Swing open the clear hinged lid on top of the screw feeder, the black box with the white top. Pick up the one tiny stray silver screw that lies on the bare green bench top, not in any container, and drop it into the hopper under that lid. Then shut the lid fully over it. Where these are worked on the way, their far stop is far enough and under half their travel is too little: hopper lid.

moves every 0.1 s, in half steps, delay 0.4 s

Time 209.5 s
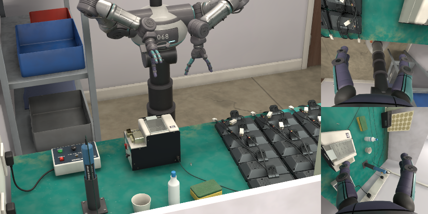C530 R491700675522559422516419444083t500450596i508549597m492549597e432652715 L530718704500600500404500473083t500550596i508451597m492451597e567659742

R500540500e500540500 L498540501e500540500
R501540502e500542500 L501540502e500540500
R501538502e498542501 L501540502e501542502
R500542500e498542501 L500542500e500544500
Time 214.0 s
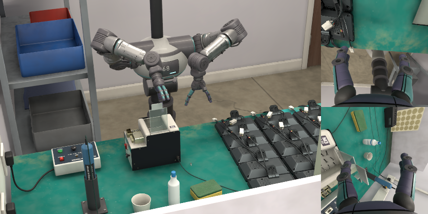C530 R497721646522559423516420443083t500451596i508549597m492549597e443688710 L530750704500600500404500473083t500550596i508451597m492451597e567693742

R501502493
hold
hold
hold
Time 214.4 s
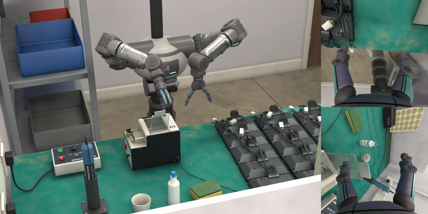C530 R499721641522559423516419443083t500450596i508549597m492549597e446691708 L530750704500600500404500473083t500550596i508451597m492451597e567693742

Lt500493500i500507500m500507500
Lt500486503i500515503m500515503
Lt500471504i500526503m500530503
Lt500462500i500526501m500530501
Lt500468496i500521498m500529497
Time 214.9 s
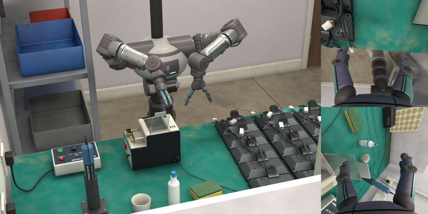C530 R499721640522559422516419443083t500450596i508549597m492549597e446691708 L530750704500600500404500473083t500550596i508451597m492451597e567693742

Lt500479494i500513497m500520496
Lm500512497
hold
Lt500498499
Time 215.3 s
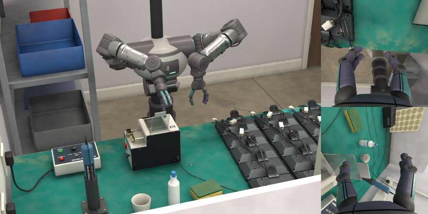C530 R499721640522559422516419443083t500450596i508549597m492549597e446691708 L530750704500600500404500473028t500517600i508477600m492480600e567693742

hold
hold
L499502498497502499500
L500502496496506500500
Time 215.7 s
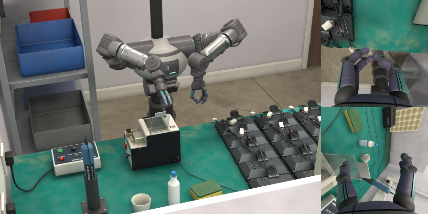C530 R499721640522559422516419443083t500450596i508549597m492549597e446691708 L530750704500600500404500473001t500503594i508486597m492495596e567693742

L498504490493510499500
L498508486490514497500
L496512480485520495500
L497514476483524494500
L498514473480526493500
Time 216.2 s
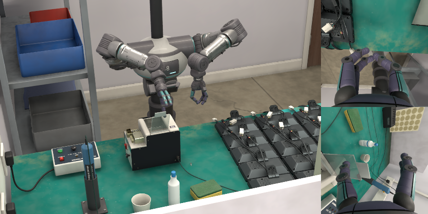C530 R499721640522559422516419443083t500450596i508549597m492549597e446691708 L530751703500600498403500476001t500503594i508486597m492495596e567693742

L497514471478528494500
L496516469478530494500
L494516470478530494500
L497516471478528494500
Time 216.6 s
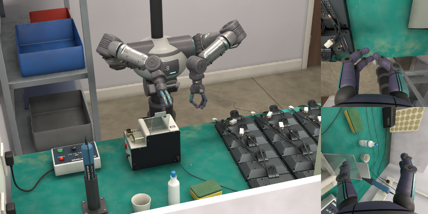C530 R499721640522559422516419443083t500450596i508549597m492549597e446691708 L529754697503599485400502493001t500503594i508486597m492495596e566694740

L497516471478528494500
L496516469478528494500
L496516469478530494500
L497516471477530492500
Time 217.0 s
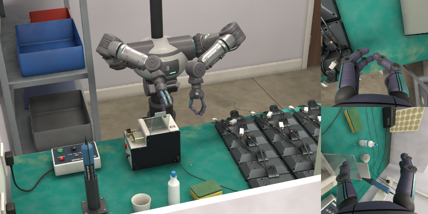C530 R499721640522559422516419443083t500450596i508549597m492549597e446691708 L528757691502595468401507514001t500503594i508486597m492495596e566696739

L497516471477528492500
L496518469478528494500
L498516468478528494500
L498516468478530494500
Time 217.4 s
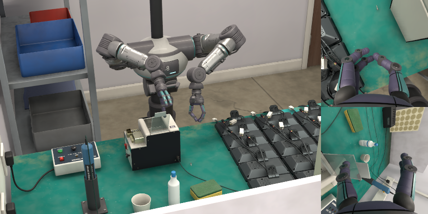C530 R499721640522559422516419443083t500450596i508549597m492549597e446691708 L528760684499589455406515531001t500503594i508486597m492495596e565698738

L498516468478530494500
L498516468478528494500
L497516471478528494500
L497516471478528494500
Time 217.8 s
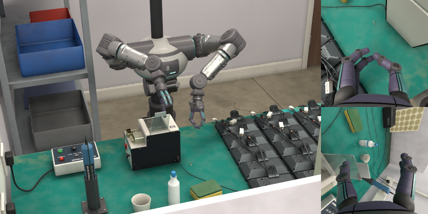C530 R499721640522559422516419443083t500450596i508549597m492549597e446691708 L527764677491580440417527549001t500503594i508486597m492495596e566702735

L498516468478530494500
L498516468478530494500
L498518468478528494500
L496520469478528494500
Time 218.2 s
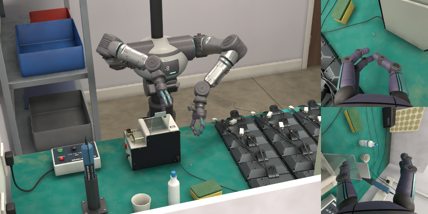C530 R499721640522559422516419443083t500450596i508549597m492549597e446691708 L526768670481570431430539560001t500503594i508486597m492495596e567709734

L497522471481526495500
L496528474485518495500
L495534476490512497500
L493528483495506498500
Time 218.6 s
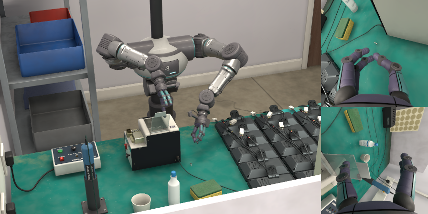C530 R499721640522559422516419443083t500450596i508549597m492549597e446691708 L525772663468560426446553566001t500503594i508486597m492495596e568718732

L494520491
L498510496500500500500
hold
hold
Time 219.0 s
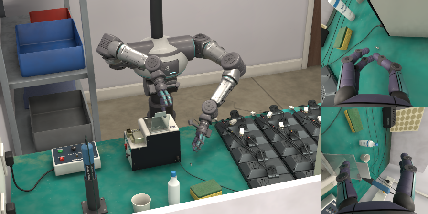C530 R499721640522559422516419443083t500450596i508549597m492549597e446691708 L524778658462555425454559567001t500503594i508486597m492495596e566726731

hold
L496500495
L493502488
L488506477
L484508466
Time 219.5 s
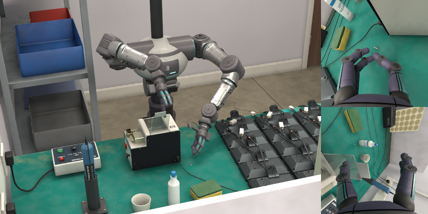C530 R499721640522559422516419443083t500450596i508549597m492549597e446691708 L524779658462555425455559567001t500503594i508486597m492495596e565728730

L482512462
L481512464
L488514475
L492516486
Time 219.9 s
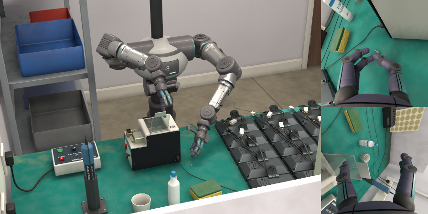C530 R499721640522559422516419443083t500450596i508549597m492549597e446691708 L521781653462555425455559567001t500503594i508486597m492495596e559729727

L495514493
L499512498
L501506502
L500502504500498500500
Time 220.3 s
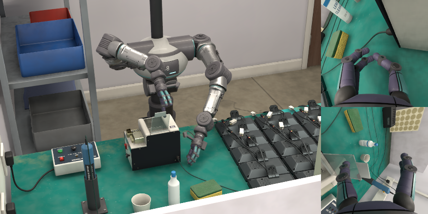C530 R499721640522559422516419443083t500450596i508549597m492549597e446691708 L519784647462555425454559567001t500503594i508486597m492495596e550732725

L500500506500496500500
L503500507500494500500m500502499
L502500510m500504498
L502500510500496500500m500505498
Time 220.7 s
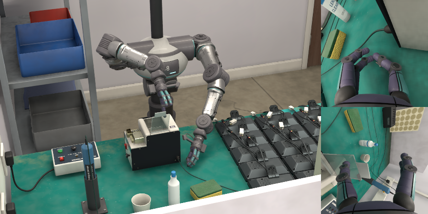C530 R499721640522559422516419443083t500450596i508549597m492549597e446691708 L518785647462555425454559566001t500503594i508486597m492495596e549734725

L502500510500496500500m500505497
L502500510500496500500m500506497
L502502514500494500500m500506497
L502500521500492500500m500506497
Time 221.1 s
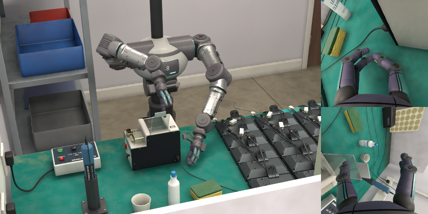C530 R499721640522559422516419443083t500450596i508549597m492549597e446691708 L519785649465555424452559565001t500502594i508486597m492495596e552734726

L502500527500492500500
L505500533500492500500m500507498
L504500537500492500500m500507498e535512516
L502500538501494502500e534514519
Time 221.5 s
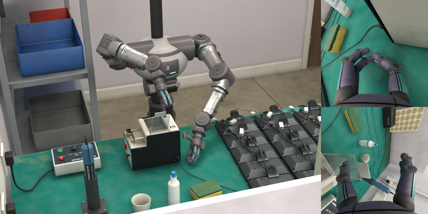C530 R499721640522559422516419443083t500450596i508549597m492549597e446691708 L519785651468554423450559563000t500502594i508486597m492495596e555734727

L502500538501496502500m500506498
L502500538500494500500
L502502538m500504498
L502502538500496500500m500504497
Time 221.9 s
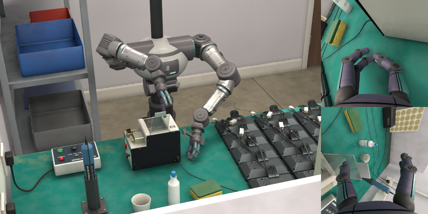C530 R499721640522559422516419443083t500450596i508549597m492549597e446691708 L520785658472554421446559560000t500503594i508486597m492496596e562735729

L503502540m500503497
L501502540500496500500m500502497
L501500539
L500500537m500502498
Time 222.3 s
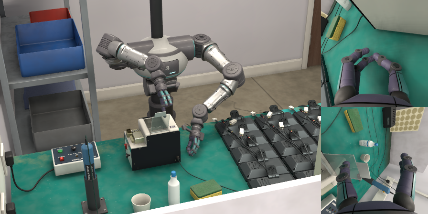C530 R499721640522559422516419443083t500450596i508549597m492549597e446691708 L521785667475554420444560558000t500503594i508486597m492497596e569737734

L502500538500498500500m500501500
L502500538m500500501
L500500537500498500500m500500502
L499500535m500500501
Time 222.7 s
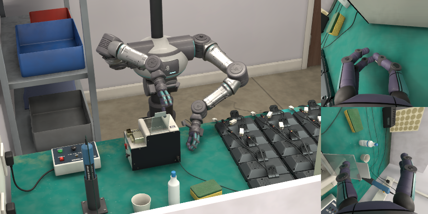C530 R499721640522559422516419443083t500450596i508549597m492549597e446691708 L521785674476554419443559557000t500503594i508486597m492497594e572738736

L499500530500498500500
L501500523m500502500
L500500517m500503499
L500500511
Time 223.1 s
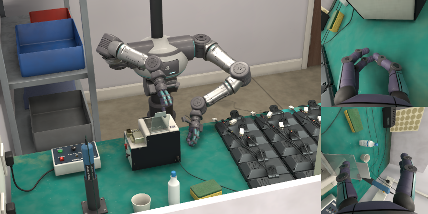C530 R499721640522559422516419443083t500450596i508549597m492549597e446691708 L521785683478554419442560556001t500503594i508486597m492495596e576739740

Lm500505497
hold
Lm500506496
hold
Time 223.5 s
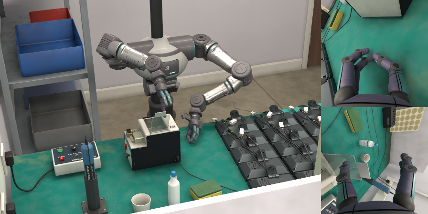C530 R499721640522559422516419443083t500450596i508549597m492549597e446691708 L521785687478554419442560555001t500502594i508486597m492495597e577739741

hold
Lm500506497
Lm500506498
R500498504t500503500i500497500m500497500 L500498500t500510502i500503500m500491502
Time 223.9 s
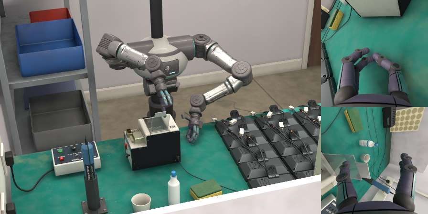C530 R499721640522559422516419443083t500450596i508549597m492549597e446691708 L521785687478554419442560555000t500502594i508486597m492496596e577739741

R496496512503500501500t500507500i500493500m500493500 L499496498t500513502i500499500m500486502
R493492525510500503500t500510497i500490497m500490497 L499492498t500517502i500495500m500482501
R489490543514500503500t500511494i500490494m500490494 L498488496t500522501i500491500m500486500e503498501
R493492552518506501500t500509492i500490491m500490491 L498480496t500525500i500489500m500489500
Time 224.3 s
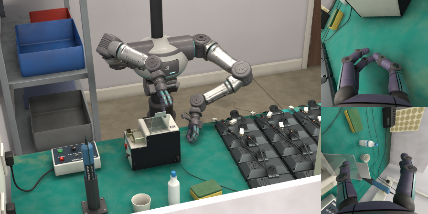C530 R499721640522559422516419443083t500451596i508548597m492548597e446691708 L521785687478554419442560555001t500503594i508486597m492496596e577739741

R503500555522514495500t500508491i500490491m500490491 L499474498t500527498i500488500m500490500
R516512550524522490500t500509493i500490493m500490493 L499462498503500501500t500527497i500488500m500489500
R524520542523526488500t500510495i500490495m500490495 L499450498506498500500t500518498i500488500m500489500
R527524534521528487500t500509498i500490498m500490498 L509438505508498499500t500505501i500488500m500488500
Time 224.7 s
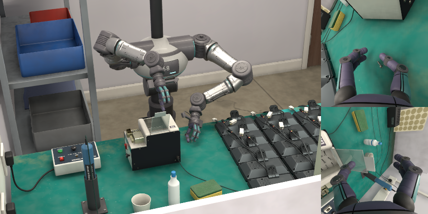C530 R497720648520566428516425435060t500464592i508535592m492535592e443688711 L521782686478554419442560555031t500521595i508480597m492478597e578738741

R528526532520528485500t500508499i500491499m500491499 L527430513511498500500t500501503i500488500m500488500
R530528531520530485500t500508500i500492500m500492500 L548432522513498499500t500502502i500488499m500488499e539440542
R531528528518530486500t500505500 L568442529514498498500t500505501i500489499m500489499e545448562
R530528527518530486500t500506500i500495500m500495500 L579452535513498499500
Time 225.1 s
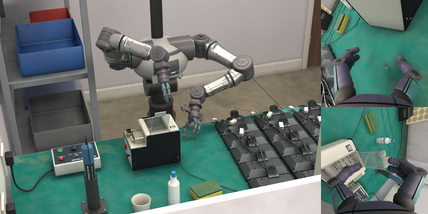C530 R502724658514576437497437423037t500475584i508523585m492523585e447686712 L522773686479557421441557557069t500546593i508466597m492466597e579729741

R528528527517530484500t500500499i500498499m500498499 L584456537513498499500i500496500m500496500
R528528527517530484500t500506496i500492496m500492496 L584458537514498498500
R527530528518528486500t500499500i500499500m500499500 L584458537514496498500
R527532528519530488500t500502501i500500501m500500501 L582460536513496499500
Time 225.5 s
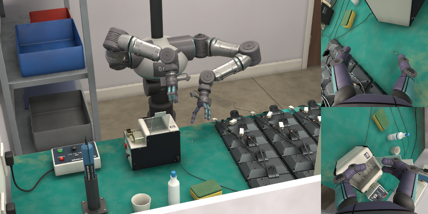C530 R508730664509584446474450418021t500482584i508515585m492515585e454687711 L535760692481565426441552561083t500549596i508452597m492452596e588718753

R524532527517530489500t500504499i500498500m500498500 L576464534513498499500
R521532526517530489500t500512494i500491496m500491496 L566470529511498500500
R521534524517532489500t500501500i500500501m500500501 L553474524509498501500
R518536523517532489500i500504502m500504502 L537480517506500500500
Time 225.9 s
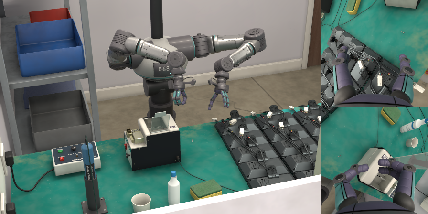C530 R513736669507589454454462420015t500485583i508511583m492511583e459689711 L551752699483571432440547564083t500550596i508451597m492450597e594713768

R516538524516532491500 L524488512504500500500
R513538523517534493500 L514494507
R513540521517534493500t500499501 L505496502502500499500
R511542521517532493500 L500498500
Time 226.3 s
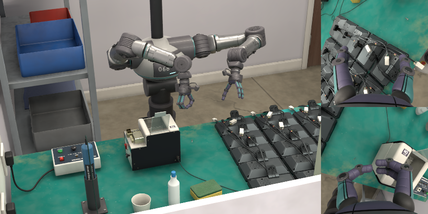C530 R518743675505593464433477429006t500491581i508508583m492508583e464692710 L564746705483575437439542567083t500550596i508451597m492451597e596715781

R506542521516534496500
R506544519516534496500
R503546518516534498500
R502546516514534498500
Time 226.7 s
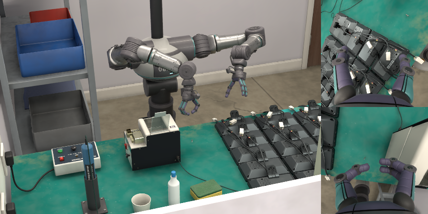C530 R521753680503597477415490448015t500486584i508513585m492513585e469697709 L567745706483577438439541568083t500550596i508451597m492451597e596716783

R503546518514534498500
R501544519514532498500
R500544517514532498500
R501546513512528497500
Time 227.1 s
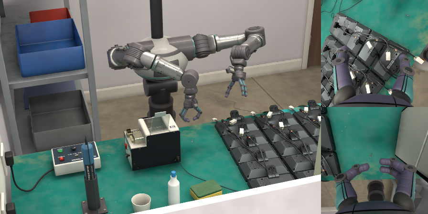C530 R522762684500599486405496468015t500486584i508513585m492513585e472701708 L567745706483577438439541568083t500550596i508451597m492451597e596716783

R502550510510520498500
R500544506506510500500
R499532503502504499500
R501518502
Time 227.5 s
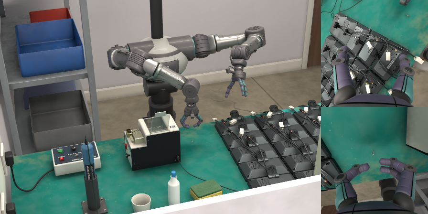C530 R522773688500600498400500493015t500486584i508513585m492513585e474708706 L567745706483577438439541568083t500550596i508451597m492451597e596716783

hold
R500500500
hold
hold
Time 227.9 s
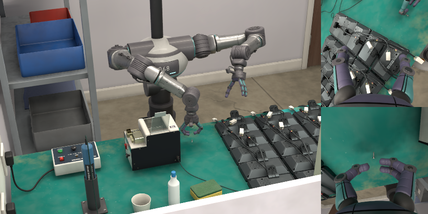C530 R522780689500600500400500499015t500486584i508513585m492513585e475713706 L567745706483577438439541568083t500550596i508451597m492451597e596716783

R500504500500502500500
R500510500500504500500
R500520500500508500500
R502526499500512500500
R502526499498510501500
R500522500498506501500
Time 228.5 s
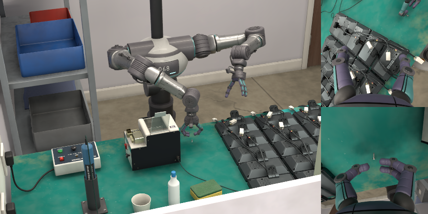C530 R522781689500600500400500499015t500486584i508513585m492513585e475713706 L567745706483577438439541567083t500550596i508451597m492451597e596716783

R500518500500504500500
R499514498
hold
hold
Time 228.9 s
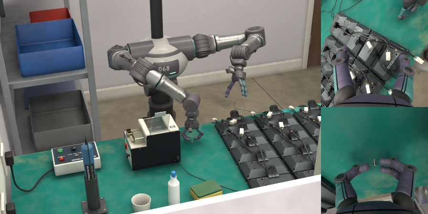C530 R523787689500600500400500506015t500486584i508513585m492513585e477717706 L567745706483577438439541567083t500550596i508451597m492451597e596716783

hold
Rt500504500i500497500m500497500
Rt500505500i500495500m500495500
R498500501
Rt500503501i500496501m500496501
Rt500503501i500496501m500496501
